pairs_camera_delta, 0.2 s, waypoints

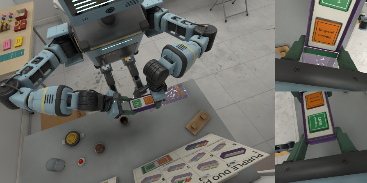R -29 68 698, 76 14 63, 27 82 -51, 58. L 84 40 712, 9 53 85, -27 -81 53, 62. Camera 785, -9 -52 -85

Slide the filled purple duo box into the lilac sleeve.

R: position x=+4 y=-1 z=+0 rotation rx=+0.1 ry=+0.0 rz=-0.2 grip=-10 | L: position x=+0 y=+0 z=+0 rotation rx=-0.1 ry=+0.0 rz=+0.0 grip=-8
